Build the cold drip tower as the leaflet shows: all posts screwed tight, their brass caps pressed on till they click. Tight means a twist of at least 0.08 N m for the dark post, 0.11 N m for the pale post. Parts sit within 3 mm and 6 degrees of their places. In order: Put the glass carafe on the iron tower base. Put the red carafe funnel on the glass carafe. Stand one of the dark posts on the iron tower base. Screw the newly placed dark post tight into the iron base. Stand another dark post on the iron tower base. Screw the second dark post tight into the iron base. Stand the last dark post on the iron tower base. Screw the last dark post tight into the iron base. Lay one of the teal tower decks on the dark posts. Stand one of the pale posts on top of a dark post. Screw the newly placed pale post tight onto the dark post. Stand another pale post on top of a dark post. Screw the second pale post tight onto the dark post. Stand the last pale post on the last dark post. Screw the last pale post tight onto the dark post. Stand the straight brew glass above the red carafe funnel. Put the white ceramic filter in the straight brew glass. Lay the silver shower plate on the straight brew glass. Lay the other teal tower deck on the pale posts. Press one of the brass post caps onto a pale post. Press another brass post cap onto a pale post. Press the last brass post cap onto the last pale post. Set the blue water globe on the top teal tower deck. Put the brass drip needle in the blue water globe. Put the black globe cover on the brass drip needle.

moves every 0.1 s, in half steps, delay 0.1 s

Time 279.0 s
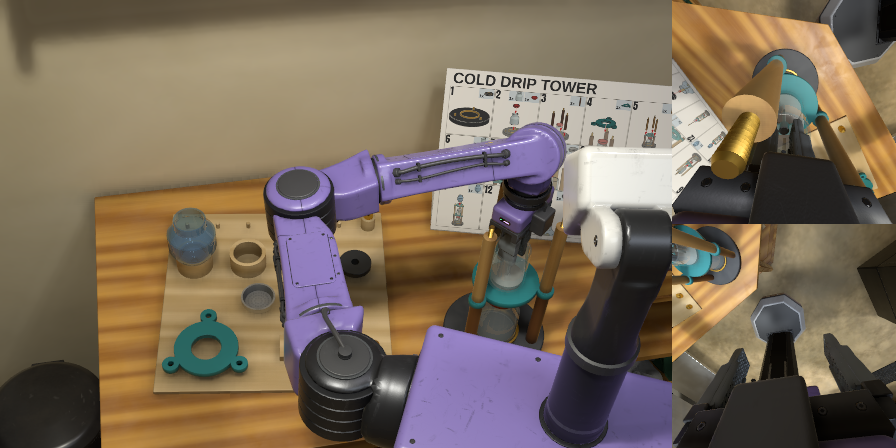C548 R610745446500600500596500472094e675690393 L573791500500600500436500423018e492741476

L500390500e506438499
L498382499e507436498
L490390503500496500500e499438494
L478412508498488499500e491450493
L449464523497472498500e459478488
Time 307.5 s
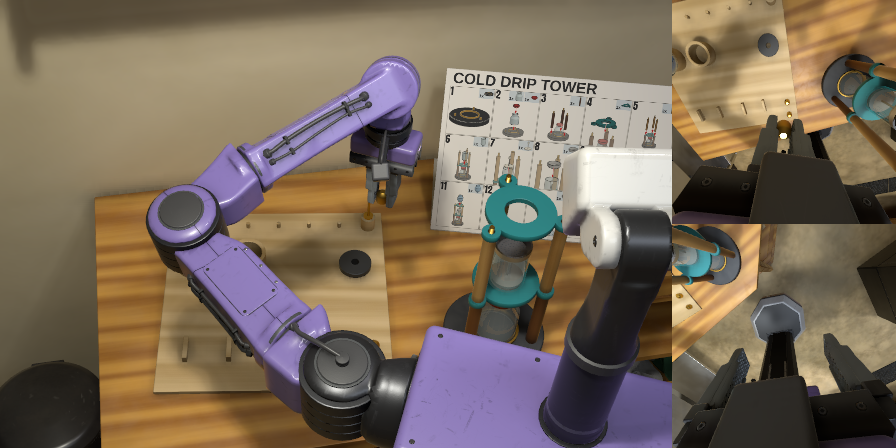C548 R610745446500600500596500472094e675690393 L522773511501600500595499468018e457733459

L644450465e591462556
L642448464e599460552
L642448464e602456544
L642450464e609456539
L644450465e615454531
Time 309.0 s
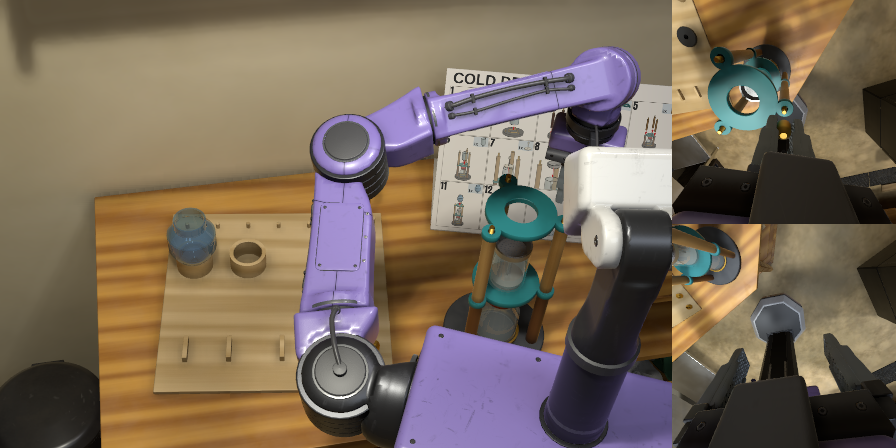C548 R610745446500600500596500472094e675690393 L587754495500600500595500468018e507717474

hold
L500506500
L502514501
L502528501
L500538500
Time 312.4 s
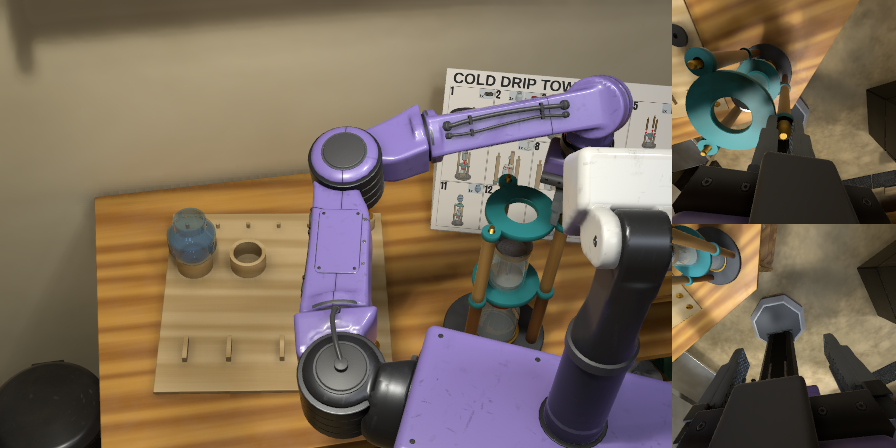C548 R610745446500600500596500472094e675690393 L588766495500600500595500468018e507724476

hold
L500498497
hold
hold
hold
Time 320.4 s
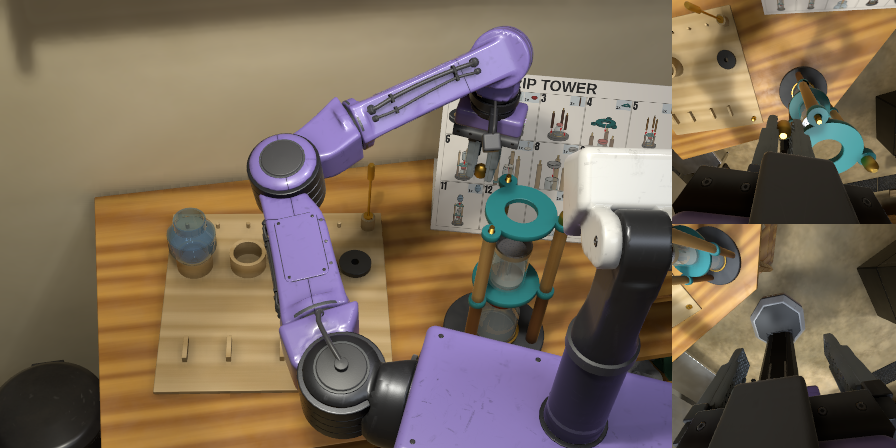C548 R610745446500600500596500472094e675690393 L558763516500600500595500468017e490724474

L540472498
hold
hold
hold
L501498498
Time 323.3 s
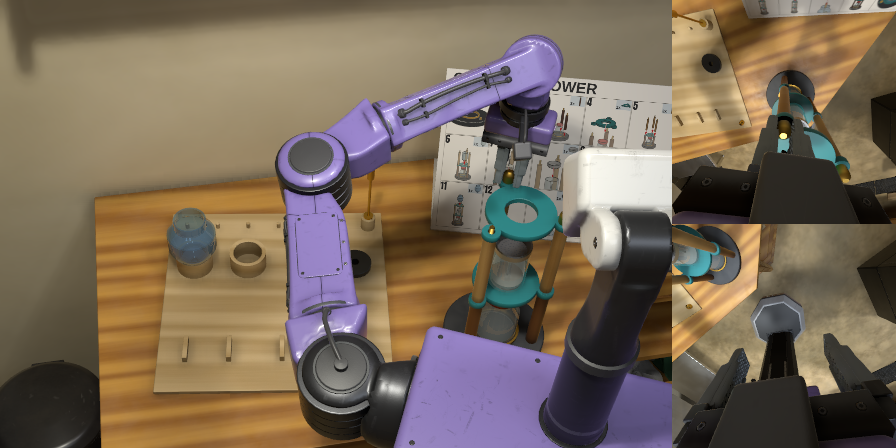C548 R610745446500600500596500472094e675690393 L569766516500600501595500468017e496726476

hold
hold
hold
hold
L501490498500500500514
hold
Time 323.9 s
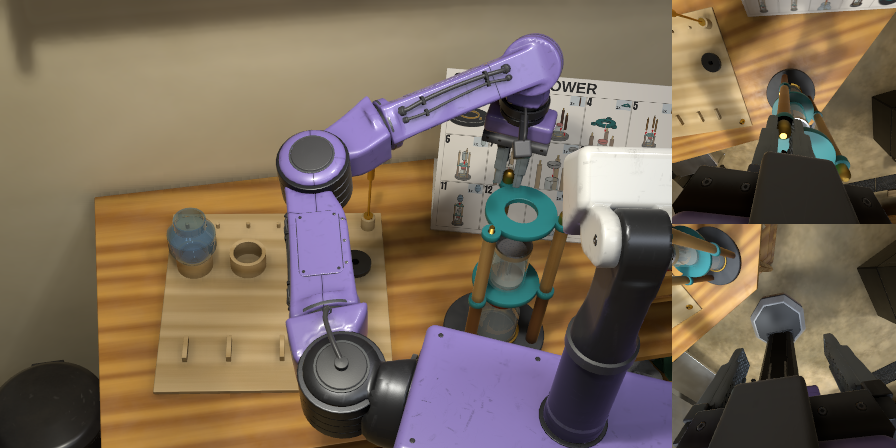C548 R610745446500600500596500472094e675690393 L569766516500600500595500468017e497725476

hold
hold
L499504502
hold
hold
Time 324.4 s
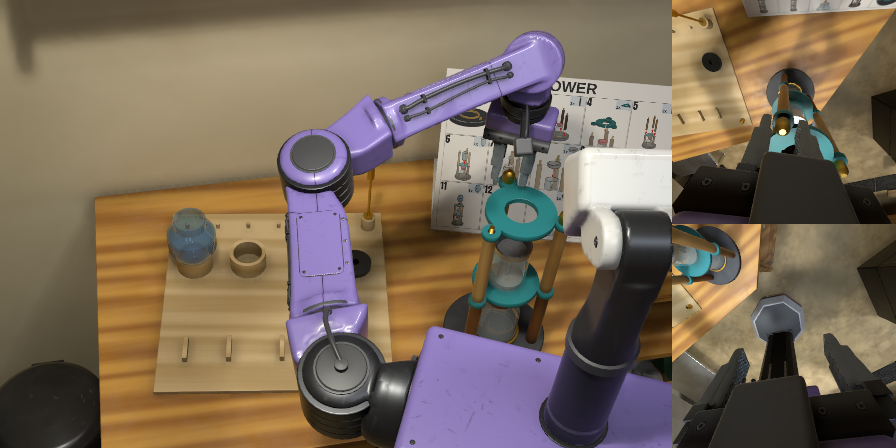C548 R610745446500600500596500472094e675690393 L570765516500600500595500468031e497724476

hold
hold
hold
hold
L500486500
L497472498
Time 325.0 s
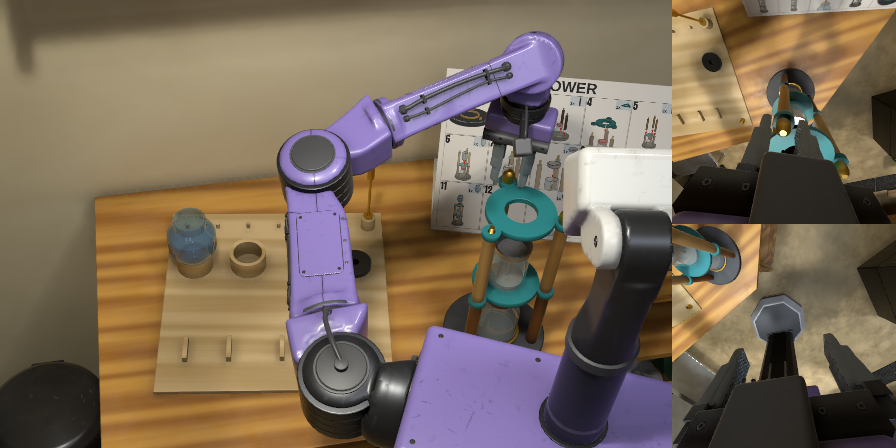C548 R610745446500600500596500472094e675690393 L569765516500600500595500468031e497725476

L481454485e482480494
L461448469e460476489
L431468446e416490480
L404496428e388500471
L385522413e368516461
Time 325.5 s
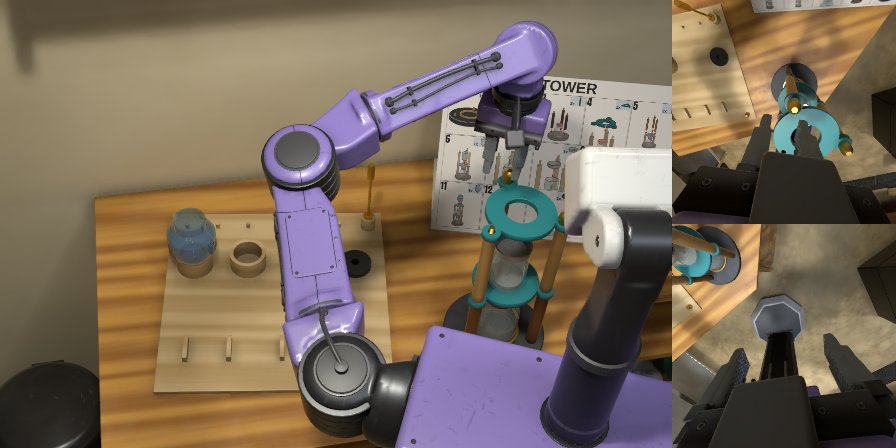C548 R610746446500600500596500472094e675690393 L564758511500600500595500468031e492721474

L377534407e363522449
L375540403e364526437
L377542401499498502503e365532425
L378548402
L381558405
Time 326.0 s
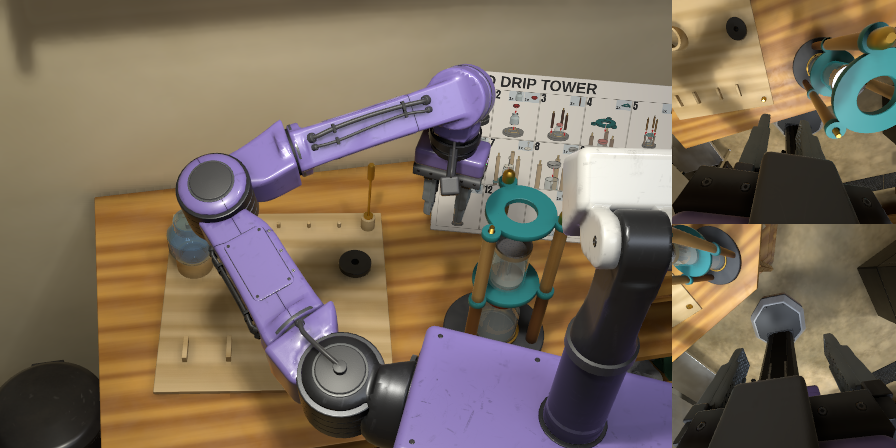C548 R610745446500600500596500472094e675690393 L543763496501600501595500468034e467725465

L393582416
L410606430
L438630449
L463646469
L482656484
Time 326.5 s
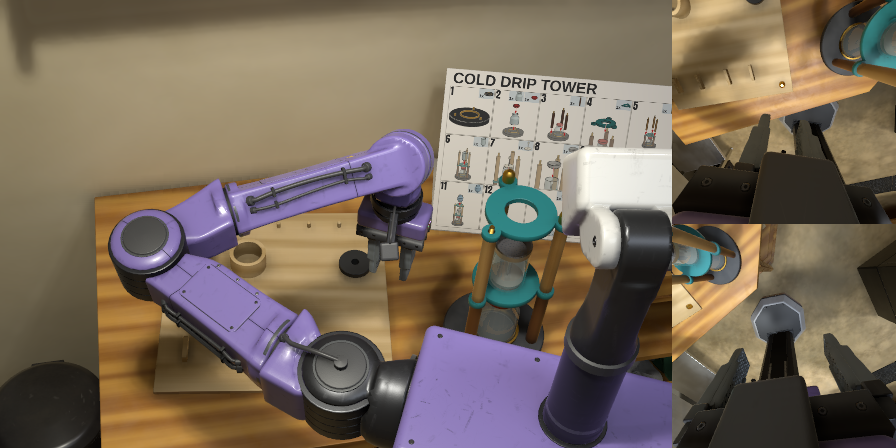C548 R610745446500600500596500472094e675690393 L524779481500600501595500468034e447733448

L493658492e495542491
L498660496e503544502
L498660499
L500654500
L500642500
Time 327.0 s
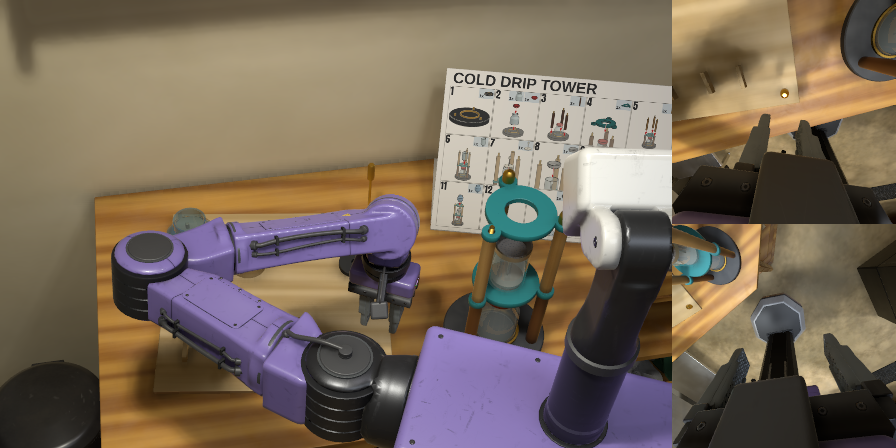C548 R610745446500600500596500472094e675690393 L522811479500600500595500468034e446741446

L500614500
L500582500
L501548498
hold
hold
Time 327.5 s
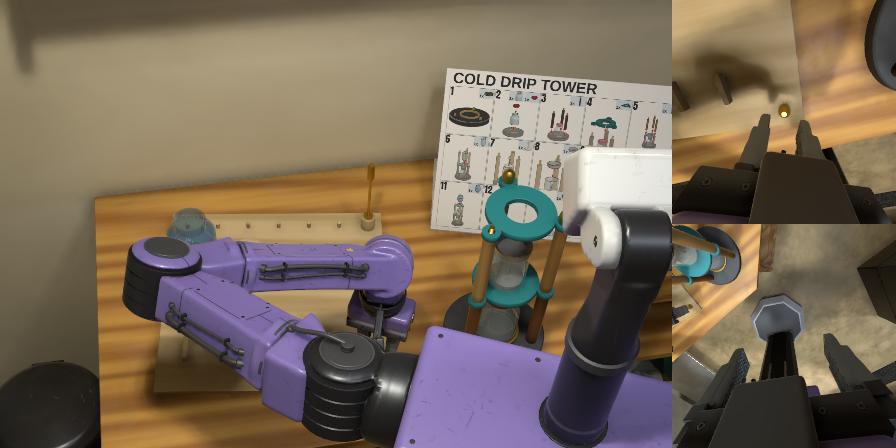C548 R610745446500600500596500472094e675690393 L522830479500600500595500468034e449746449

L500502500
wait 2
L500510500
L500522500
L500546500
L500562500498500499500e509524507
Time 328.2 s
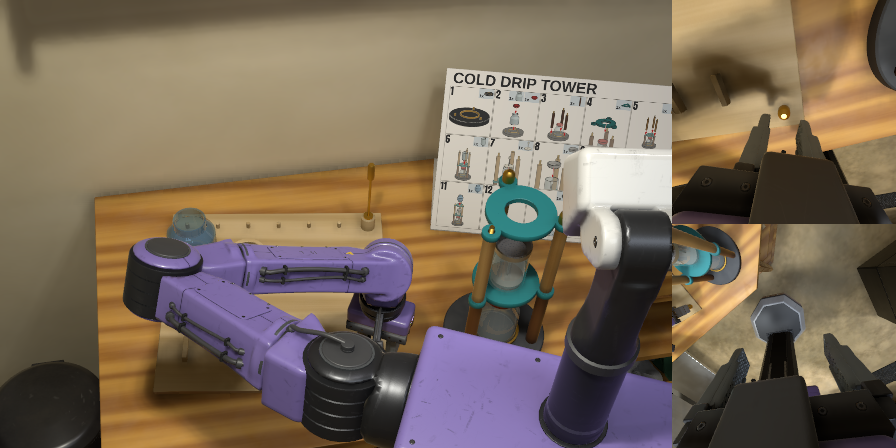C548 R610745446500600500596500472094e675690393 L522831479500600500595500468034e449747449

L500564500
L500552500
L500532500
hold
hold
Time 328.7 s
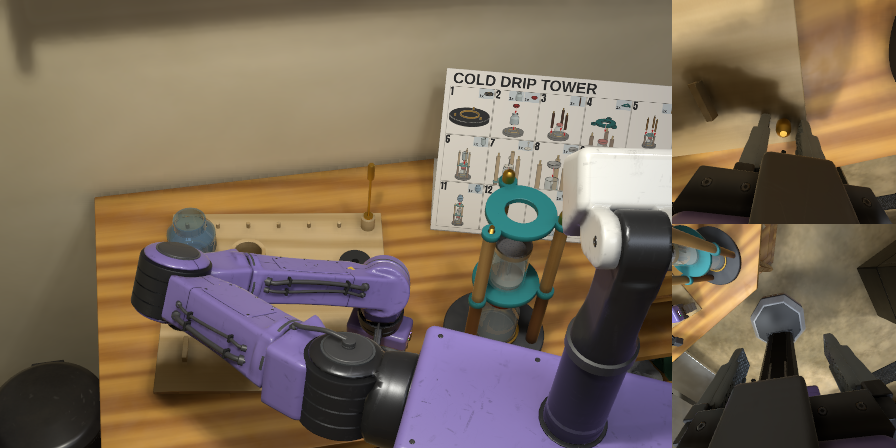C548 R610745446500600500596500472094e675690393 L522841479500600499595500468034e451751451

hold
hold
L500500500500500500477
hold
hold
hold
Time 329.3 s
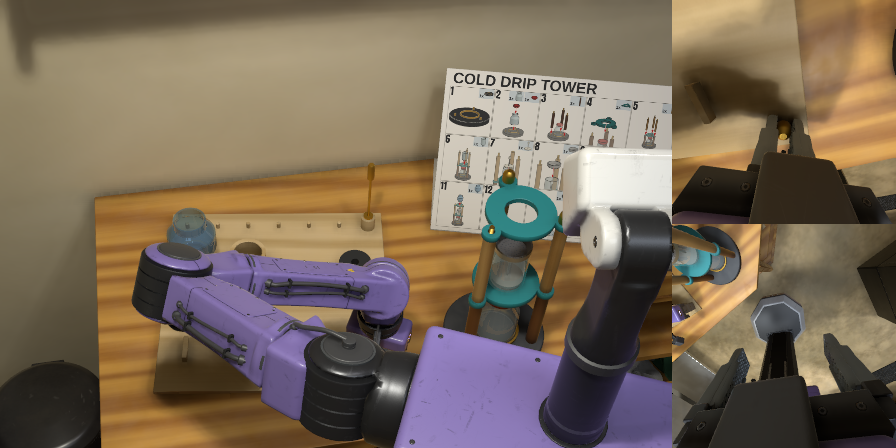C548 R610745446500600500596500472094e675690393 L522842479501600500595499468018e451751451

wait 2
L500488500500500500490
L500470500
L500438500
L501408498
L500380500
L500362500
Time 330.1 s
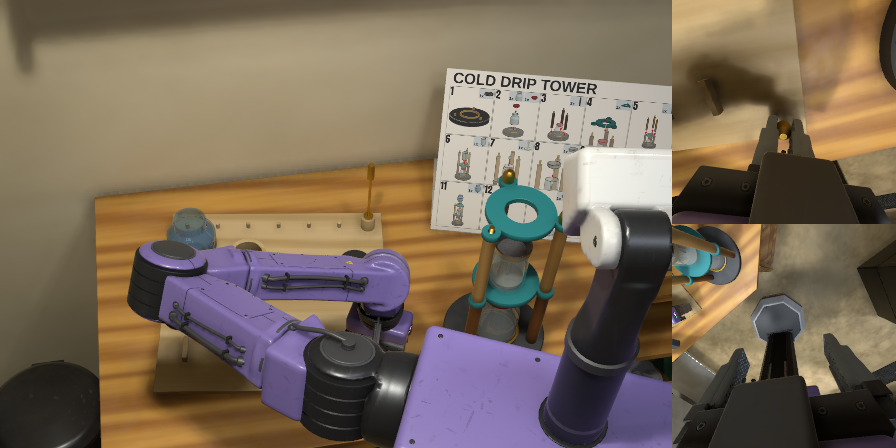C548 R610745446500600500596500472094e675690393 L522835479501600500595499468017e450748450

L500350500
L501346498
L498344499e488466483
L501344498e493470489
L507344501
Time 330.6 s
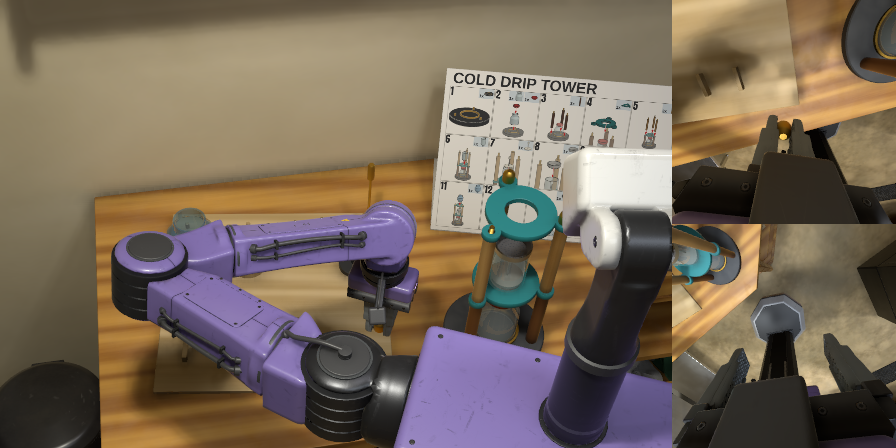C548 R610745446500600500596500472094e675690393 L522808479501600500595499468017e446740445

L515346504
L535352510
L558362517
L586378524e574450581
L606394530e591450589
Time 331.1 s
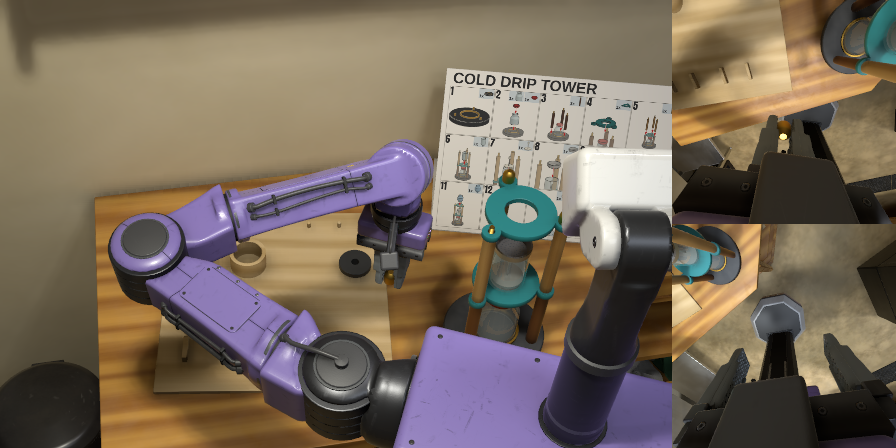C548 R610745446500600500596500472094e675690393 L526780480501600500595499468017e448734449

L621410534500502500500
L628420534
L627428533
L616436530e612454555
L593450524
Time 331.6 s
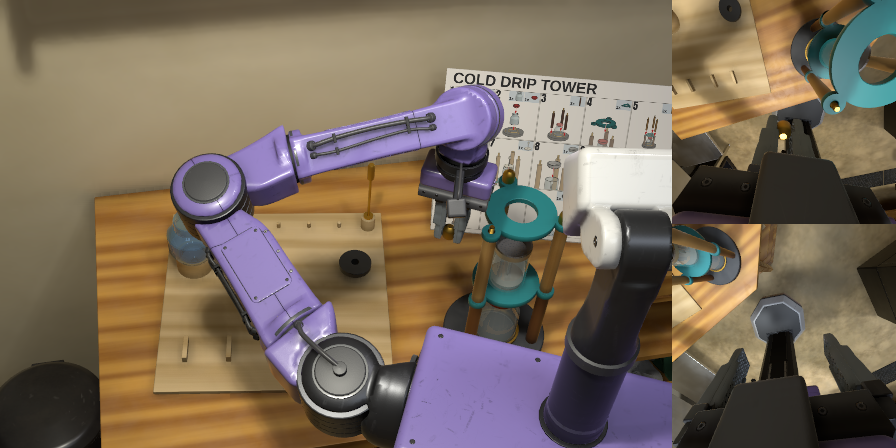C548 R610745446500600500596500472094e675690393 L547762486500600499595500468017e467723465

L568464517
L540478511
hold
hold
hold
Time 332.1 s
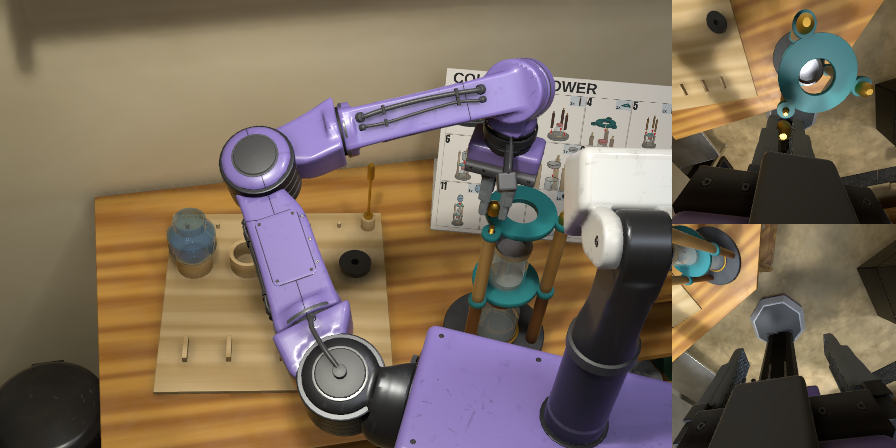C548 R610745446500600500596500472094e675690393 L560756490500600499595500468017e480718470

hold
hold
L503506500
L501512498502500501500
L501526498
L501534498
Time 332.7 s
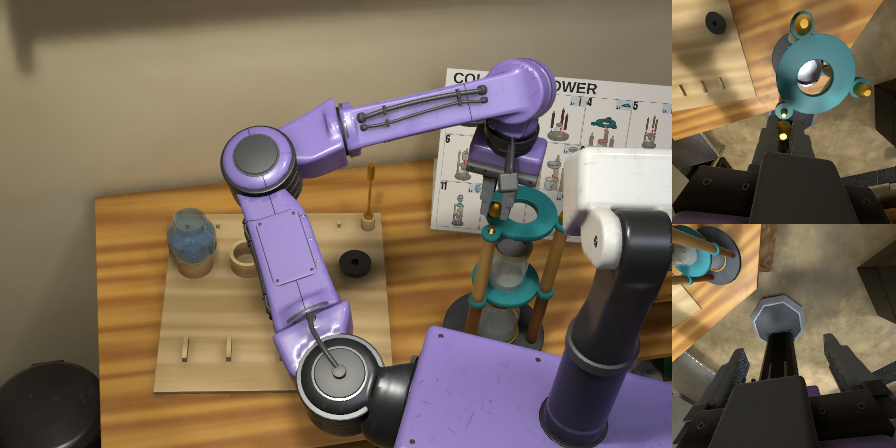C548 R610745446500600500596500472094e675690393 L560756490500600500595500468017e480718470

L501534498
L501528498
L500518500
hold
hold
